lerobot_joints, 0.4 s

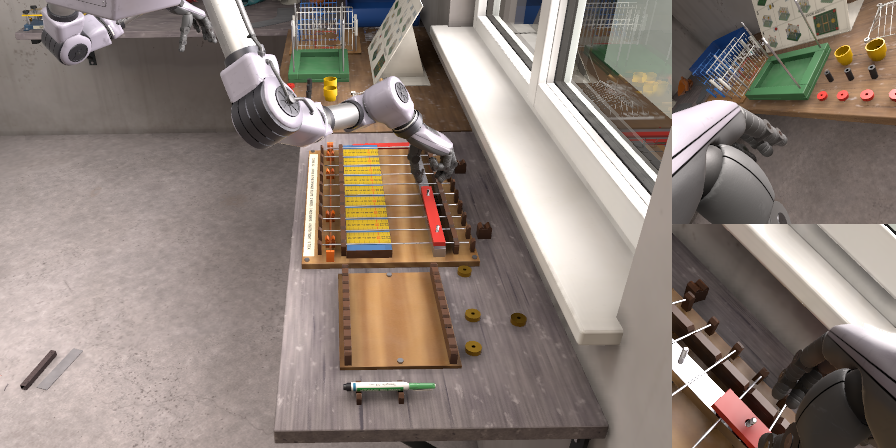R joints -25 40 103 3 -53 61, 360 -519 86, 1 -1 -100, 79 -61 1, 31, tips 15 23 124, 22 69 125, 5 70 125, -11 40 66, -27 38 59. L joints 1 27 112 22 -75 10, 487 386 190, 0 0 -100, -100 0 0, 96, tips 15 12 123, 26 -105 124, 5 -106 125, -16 -106 122, -40 -102 103. Torso joints 571. Base. Camera -720 -1145 743, 65 54 -53, 63 -78 -1
{"right_j1.pos": -24.6, "right_j2.pos": 39.6, "right_j3.pos": 103.5, "right_j4.pos": 3.2, "right_j5.pos": -53.1, "right_j6.pos": 61.2, "right_grip.pos": 32, "right_thumb_x.pos": 15.4, "right_thumb_y.pos": 23.4, "right_thumb_z.pos": 124.5, "right_index_x.pos": 22.5, "right_index_y.pos": 69.2, "right_index_z.pos": 125.5, "right_middle_x.pos": 5.0, "right_middle_y.pos": 69.6, "right_middle_z.pos": 125.3, "right_ring_x.pos": -11.3, "right_ring_y.pos": 40.2, "right_ring_z.pos": 65.8, "right_little_x.pos": -27.1, "right_little_y.pos": 37.7, "right_little_z.pos": 59.3, "left_j1.pos": 1.5, "left_j2.pos": 27.0, "left_j3.pos": 112.1, "left_j4.pos": 22.5, "left_j5.pos": -74.6, "left_j6.pos": 10.0, "left_grip.pos": 100, "left_thumb_x.pos": 15.0, "left_thumb_y.pos": 12.0, "left_thumb_z.pos": 123.1, "left_index_x.pos": 25.9, "left_index_y.pos": -105.5, "left_index_z.pos": 124.4, "left_middle_x.pos": 5.0, "left_middle_y.pos": -106.2, "left_middle_z.pos": 125.3, "left_ring_x.pos": -16.1, "left_ring_y.pos": -106.3, "left_ring_z.pos": 121.7, "left_little_x.pos": -39.7, "left_little_y.pos": -102.0, "left_little_z.pos": 103.2, "t1.pos": 570.9, "forward.pos": 0.0, "left.pos": 0.0, "turn_left.pos": 0.0}

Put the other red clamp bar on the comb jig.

{"right_j1.pos": -10.3, "right_j2.pos": 28.4, "right_j3.pos": 102.5, "right_j4.pos": 13.4, "right_j5.pos": -55.0, "right_j6.pos": 25.2, "right_grip.pos": 31, "right_thumb_x.pos": 15.3, "right_thumb_y.pos": 23.9, "right_thumb_z.pos": 124.5, "right_index_x.pos": 22.9, "right_index_y.pos": 69.2, "right_index_z.pos": 125.5, "right_middle_x.pos": 5.0, "right_middle_y.pos": 69.2, "right_middle_z.pos": 125.2, "right_ring_x.pos": -11.3, "right_ring_y.pos": 40.3, "right_ring_z.pos": 65.9, "right_little_x.pos": -27.3, "right_little_y.pos": 37.6, "right_little_z.pos": 59.4, "left_j1.pos": 1.5, "left_j2.pos": 27.0, "left_j3.pos": 112.1, "left_j4.pos": 22.6, "left_j5.pos": -74.6, "left_j6.pos": 10.0, "left_grip.pos": 100, "left_thumb_x.pos": 15.0, "left_thumb_y.pos": 12.0, "left_thumb_z.pos": 123.1, "left_index_x.pos": 25.9, "left_index_y.pos": -105.4, "left_index_z.pos": 124.4, "left_middle_x.pos": 5.0, "left_middle_y.pos": -106.2, "left_middle_z.pos": 125.3, "left_ring_x.pos": -16.1, "left_ring_y.pos": -106.3, "left_ring_z.pos": 121.7, "left_little_x.pos": -39.7, "left_little_y.pos": -102.0, "left_little_z.pos": 103.2, "t1.pos": 570.9, "forward.pos": 0.0, "left.pos": 0.1, "turn_left.pos": 0.0}
